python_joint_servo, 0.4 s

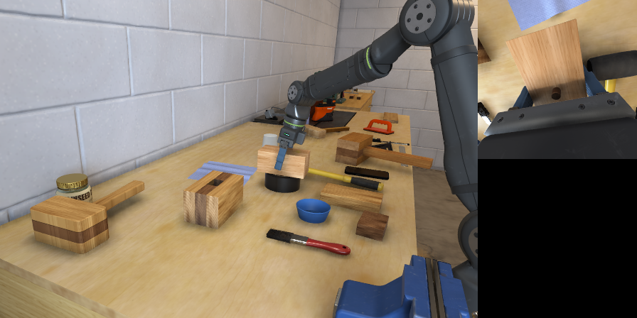R joints 33 34 80 9 57 139, 535 -307 982, 21 1 -98, 6 -100 0, 80. Camera 232 673 1318, 40 -86 -31, -90 -43 3
arm.servo_j([0.584, 0.585, 1.394, 0.149, 1.000, 2.430])
arm.gripper.move(0.080)

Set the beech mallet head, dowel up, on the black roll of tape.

arm.servo_j([0.584, 0.588, 1.396, 0.149, 0.995, 2.429])
arm.gripper.move(0.104)
